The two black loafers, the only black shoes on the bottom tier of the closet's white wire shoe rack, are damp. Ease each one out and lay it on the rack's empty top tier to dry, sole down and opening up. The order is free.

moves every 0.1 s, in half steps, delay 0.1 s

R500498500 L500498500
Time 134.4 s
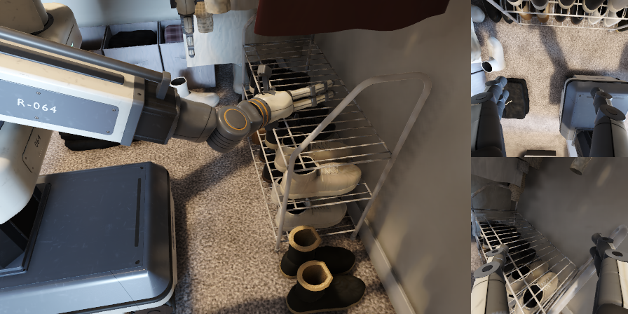C547 R533608403563520575576462447126t500425646i512574647m488574647e473584353 L463620487500600500516500401126t500575645i512426647m488426647e443556472

R500486500500500498500
R498466500
R502446486500502496500
R510436467501506494500
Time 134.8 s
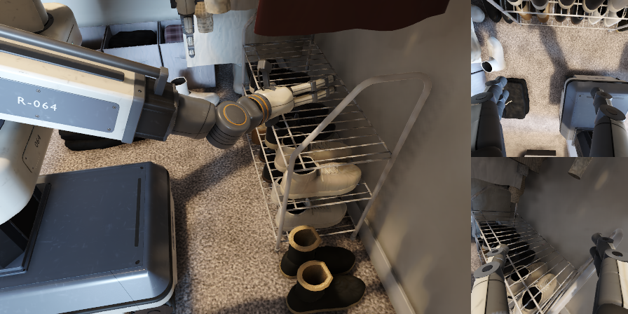C547 R533604403563519575575461447126t500425646i512574647m488574647e473582353 L463620487499600500516500401126t500575645i512426647m488426647e443556472

R519442442501512494500
R525458425500516496500
R529474411502518496500
R530484407502518496500
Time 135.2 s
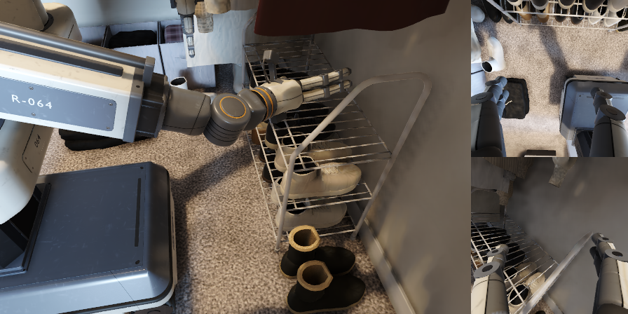C547 R537594391569517570569459441126t500425646i512574647m488574647e472574347 L463620487499600500516500401126t500575645i512426647m488426647e443556472

R526490406500520498500
R522492406500520500500
R520494406500520500500
R518496403500520500500
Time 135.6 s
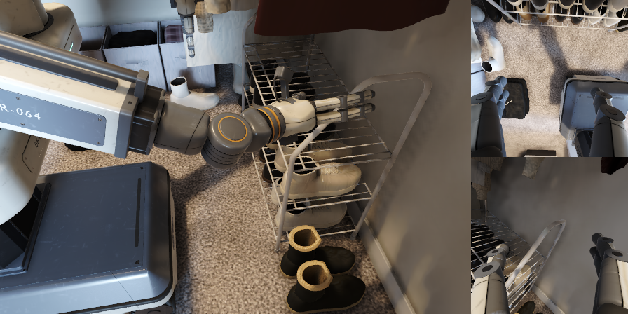C547 R543592372578516560561459432126t500425646i512574647m488574647e472573337 L463620487499600500516500401126t500575645i512426647m488426647e443556472

R512498415500518500500
R508498433500514500500
R505498460
R502498482
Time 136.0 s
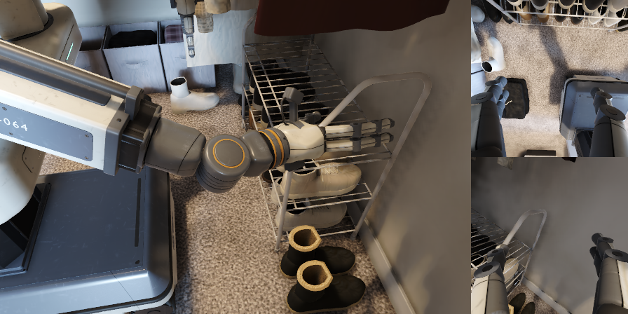C547 R546592356584516552553459426126t500425646i512574647m488574647e471573328 L463620487499600500516500401126t500575645i512426647m488426647e443556472

hold
hold
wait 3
R498496502
hold
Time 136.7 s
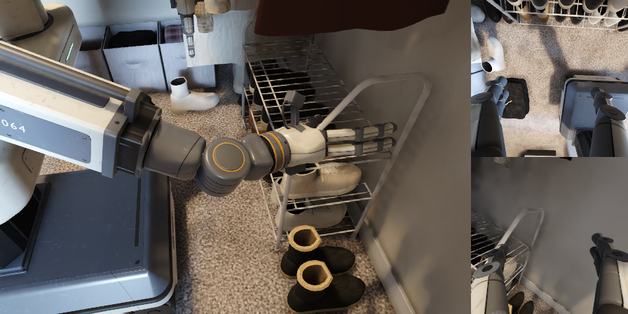C547 R546592355584516551553459426126t500425646i512574647m488574647e471573327 L463620487499600500516500401126t500575645i512426647m488426647e443556472

hold
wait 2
R500502498 L498502500
R500508498e498512502 L498508500e498512500
R498518500e498520502 L498518500e500520500
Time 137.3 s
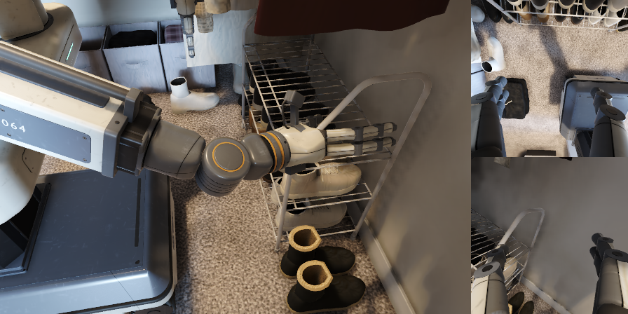C547 R546593355584516551553459426126t500425646i512574647m488574647e471573327 L463621487499600500516500401126t500575645i512426647m488426647e443556472

R498524500e498528502 L500526500e500528500
R498530500e498534502 L500532500e500534500
R500538500e500540502 L500538498e500540500
R500544500e500544502 L498542498e500544500
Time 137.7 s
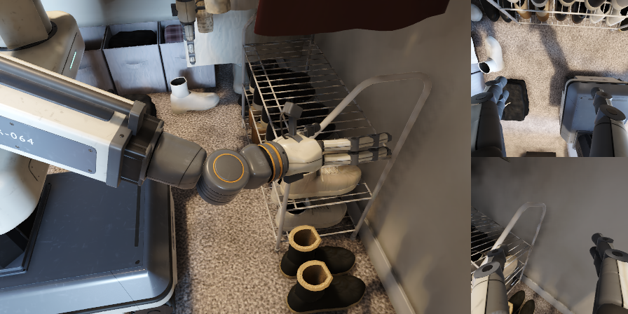C547 R545599355584516551553459426126t500425646i512574647m488574647e471578327 L463627487499600500516500401126t500575645i512426647m488426647e443561472

R500542500e500544502 L498542500e500544500
R498540500e498544502 L500542500e500544500
R498540500e498544502 L500542500e500544500
R500542500e500544502 L500540500e500542500
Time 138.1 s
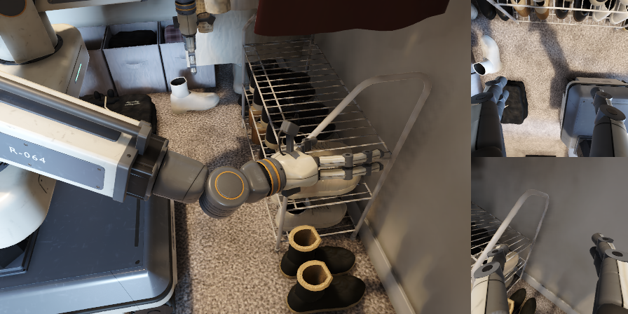C547 R545608355584516551553459426126t500425646i512574647m488574647e471587327 L463636487499600500516500401126t500575645i512426647m488426647e443570472

R500536500e500538502 L498534500e500536500
R500532500e498536500 L500532500e500536500
R498532500e498536502 L500534500e500536500
R498534500e498538502 L500536500e500538500
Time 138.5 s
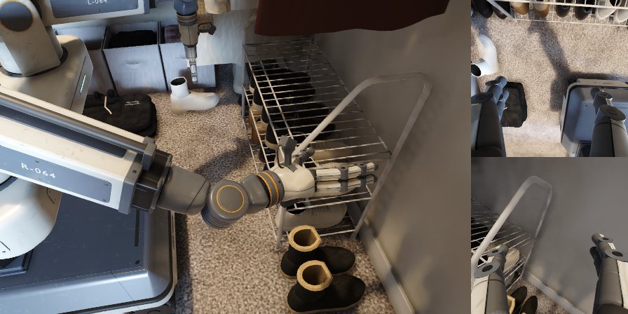C547 R546616355584516551553459426126t500425646i512574647m488574647e471595327 L463644487499600500516500401126t500575645i512426647m488426647e443578472

R498536500e498538502 L498536500e500540500
R500538498e500540500 L498536500e498540500
R500536498e500540500 L500536500e500538500
R500538500e500540502 L500538500e502542498
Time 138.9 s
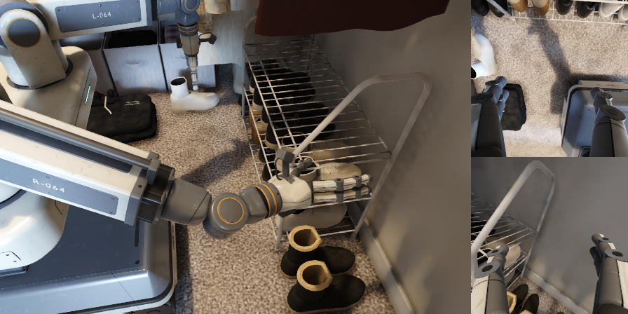C547 R546624355584516551553458426126t500425646i512574647m488574647e471603327 L463652487499600500516500401126t500575645i512426647m488426647e443586472

R500540500e500542502 L500540500e500544500
R500538500e498542502 L498538500e500542500
R498538500e498542502 L500538500e500542500
R498542500e498544502 L500542500e500546500
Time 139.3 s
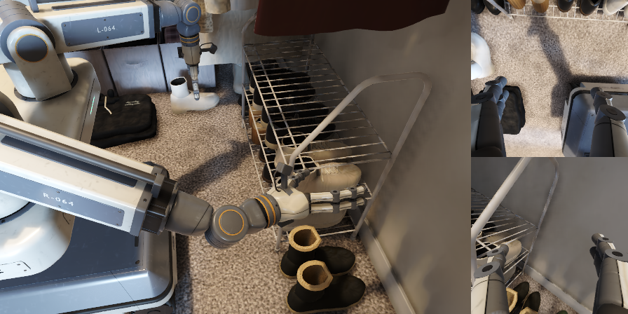C547 R546632355584516551553459426126t500425646i512574647m488574647e471611327 L463660487499600500516500401126t500575645i512426647m488426647e443594472

R500544500e500546502 L500544500e500546500
R500538500e500540502 L498538500e500542498
R500536500e498540502 L498536500e498540500
R498536500e498540502 L500538500e500540500
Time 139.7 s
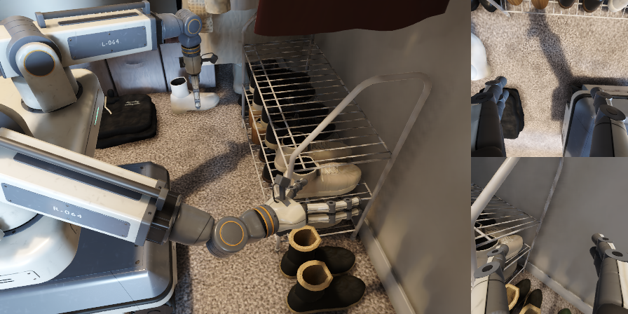C547 R546641355584516551553459426126t500425646i512574647m488574647e471620327 L463669487499600500516500401126t500575645i512426647m488426647e443603472

R498538500e498540502 L500540500e500542500
R498536500e498538502 L500536498e500538500
R500532500e500534502 L500530498e500534498
R500534500e500536502 L500532500e500536500
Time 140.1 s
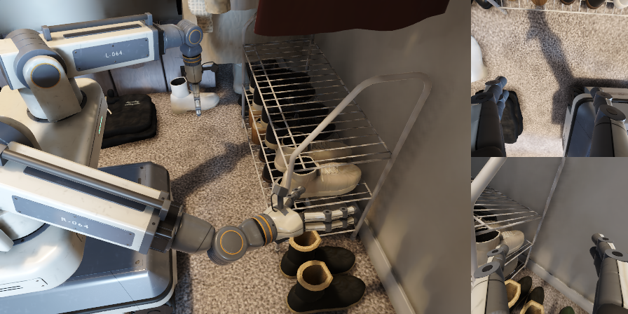C547 R545648355584516551553459426126t500425646i512574647m488574647e471628327 L463677487499600500516500401126t500575645i512426647m488426647e443611472

R500534500e500538502 L500536500e500538500
R500536500e498540502 L498538500e500540500
R500532500e498536502 L500532500e500536500
R500532500e498536500 L500530500e500534502
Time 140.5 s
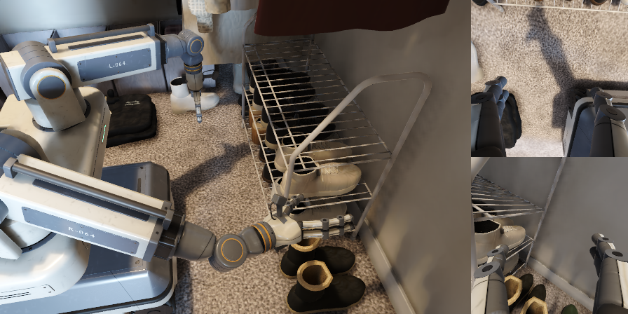C547 R546656355584516551553459426126t500425646i512574647m488574647e471635327 L463684486499600500516500401126t500575645i512426647m488426647e443618472

R498534498e498538500 L500534500e500538500
R498542498e498544500 L498544500e500546500
R500542500e498544502 L500542500e500546502
R500538500e500540502 L500538500e500540500
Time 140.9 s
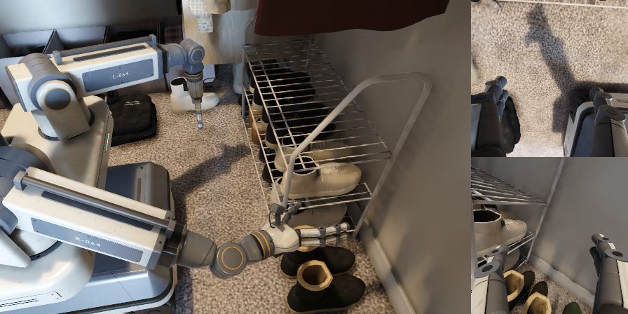C547 R545664355584516551553459426126t500425646i512574647m488574647e471643327 L463692487499600500516500401126t500575645i512426647m488426647e443626472

R500532500e500536502 L500532500e500536500
R500536500e498540502 L498536500e498540500
R500536500e498540502 L500536500e500540500
R500536500e498540500 L500536500e500540500
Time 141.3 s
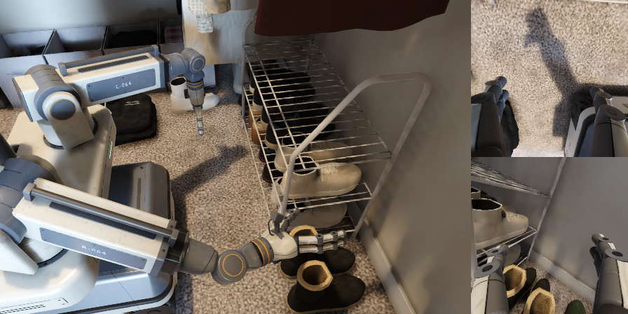C547 R546672355584516551553459426126t500425646i512574647m488574647e471651327 L463700487499600500516500401126t500575645i512426647m488426647e443634472

R498532500e498536502 L500532500e500536500
R500526500e498532502 L500526500e498532500
R500518500e498522502 L500518500e500524500
R500510500e498514502 L500512500e500516500
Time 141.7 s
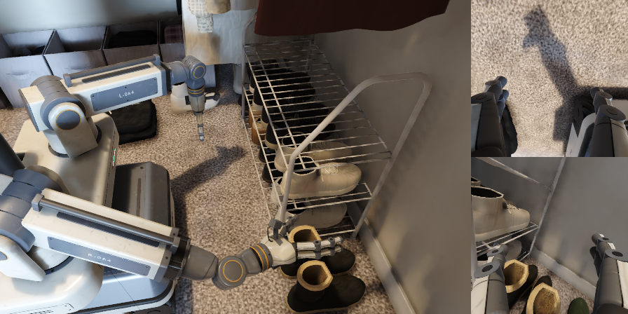C547 R546678355584516551553458426126t500425646i512574647m488574647e471658327 L463706487499600500516500401126t500575645i512426647m488426647e443641472

hold
hold
hold
hold
L508502501500512498500t500494500i500506500m500506500
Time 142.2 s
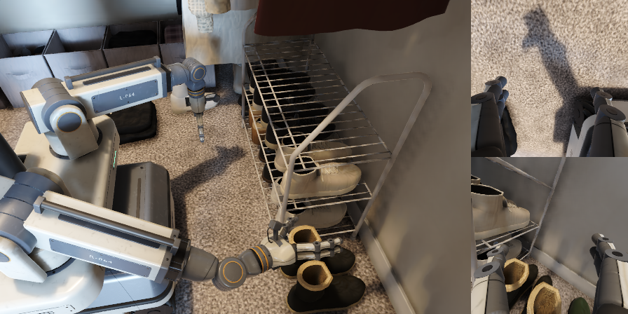C547 R546679355584516551553458426126t500425646i512574647m488574647e471660327 L463707487499600500516500401126t500575645i512426647m488426647e443643472

L516504502501528494500t500488500i500512500m500512500
L526510501503546490500t500488500i500512500m500512500
L534512502505560489500t500494501i500504501m500504501
L540516501508572487500t500502500i500501500m500501500
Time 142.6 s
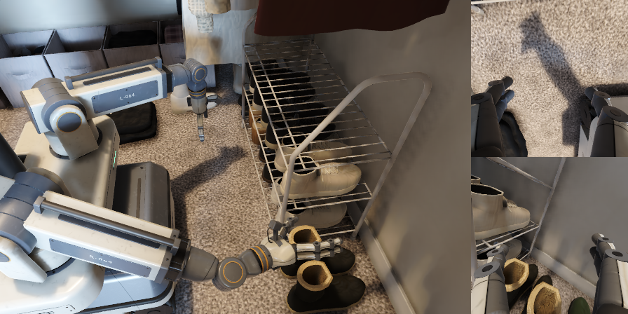C547 R546679355584516551553459426126t500425646i512574647m488574647e471660327 L467709487504600501493501400108t500563646i512438647m488438647e445644472

L542518501510578483500t500501500i500501500m500501500
L542518499512580481500t500499499i500502499m500502499
L540516499516580482500t500496500i500502500m500502500
L541516497518580482500t500485501i500511501m500511501
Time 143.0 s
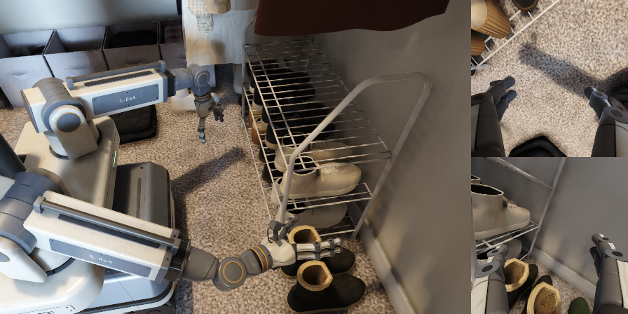C547 R546679355584516551553459426126t500425646i512574647m488574647e471660327 L475712487514599502449509414108t500564646i512439647m488439647e446647472

L539516495520580482500t500496500i500503500m500503500
L539516495524580483500t500503499i500498499m500498499
L539516495528580483500t500507499i500494499m500494499
L537516496530578484500
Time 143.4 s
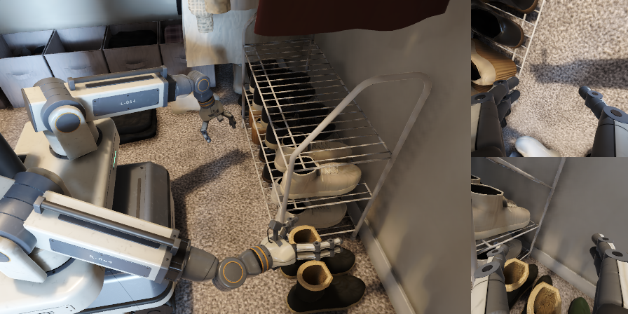C547 R546679355584516551553459426126t500425646i512574647m488574647e471660327 L483716486528596504414527457097t500558646i512443647m488443647e446651470

L537516494532576484500
L537516494534576484500
L537516492538574485500
L537516492540572485500
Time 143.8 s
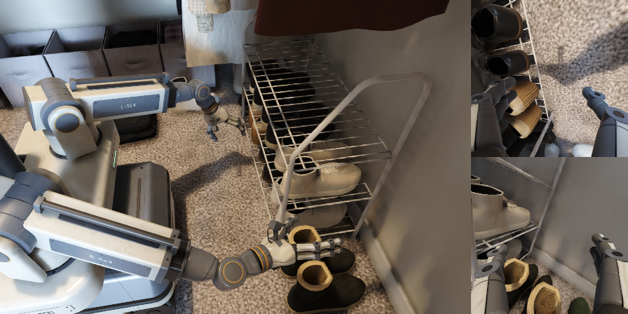C547 R546679355584516551553459426126t500425646i512574647m488574647e471660327 L491719485541591506410540513105t500562646i512439647m488439647e446656469

L535516490544572485500
L535516492546570488500
L537516492550568488500
L537514492552568488500
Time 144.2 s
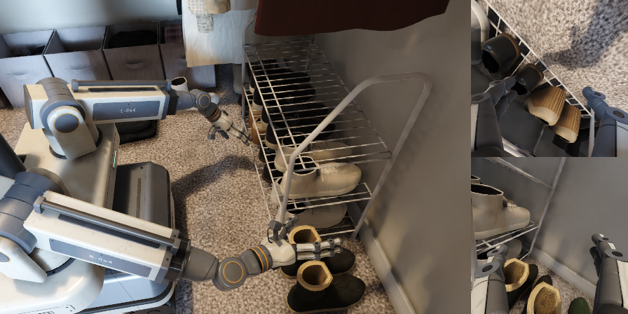C547 R546679355584516551553459426126t500425646i512574647m488574647e471660327 L499723484554584508434536566105t500562646i512439647m488439647e446662467

L537514491552564488500
L535514490548556490500
L533514492542544489500
L529512492528526489500
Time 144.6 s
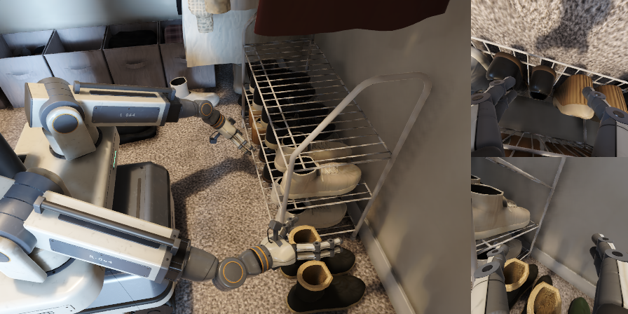C547 R546679355584516551553459426126t500425646i512574647m488574647e471660327 L507726482564576510472511595105t500562646i512439647m488439647e448669465

L527510493513510490500
L517504496505502493500
L506500499
hold
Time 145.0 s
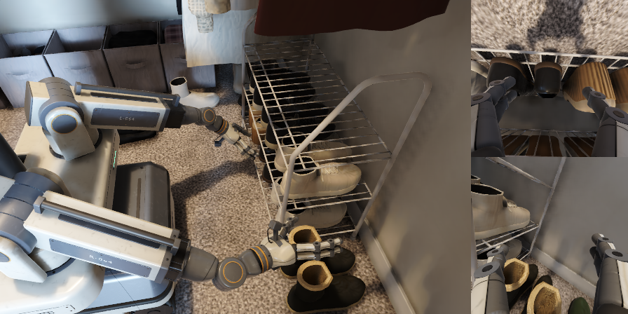C547 R546679355584516551553459426126t500425646i512574647m488574647e471660327 L512729481570570512484500599105t500562646i512439647m488439647e450674463

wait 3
L500496500
L500494500
hold
hold
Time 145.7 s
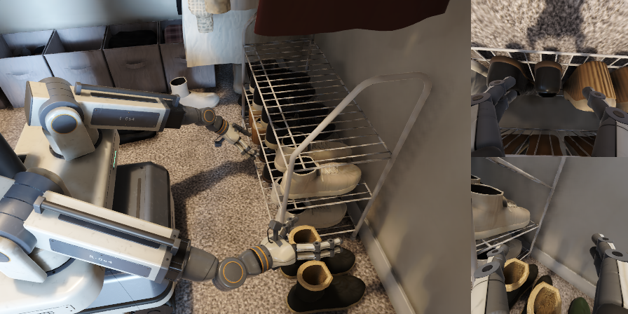C547 R546679355584516551553459426126t500425646i512574647m488574647e471660327 L513728481571570512483500599105t500562646i512439647m488439647e450674463

hold
L516506500500500496500t500494500i500505500m500505500
L534514500501502494500
L552522504501502494500i500505500m500505500
L562524508501500494500i500505500m500505500
